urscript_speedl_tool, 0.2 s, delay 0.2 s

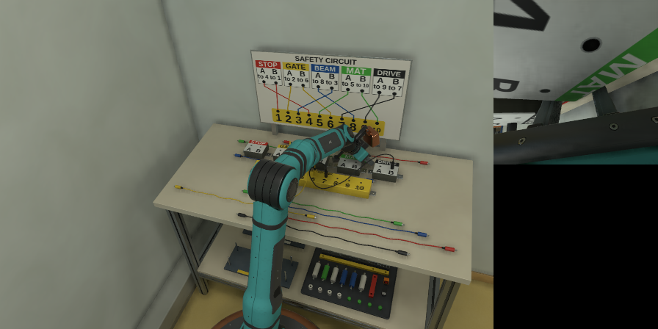R 361 1133 1249, 57 79 23, -37 0 93, 38. Base. Camera 1150, -9 66 75, 99 14 0

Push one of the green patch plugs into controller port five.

speedl(in_tool([-0.001, -0.001, -0.003, 0.00, 0.00, 0.00]), a=5)
rq_move(255)
set_base([0.000, 0.000, 0.00])
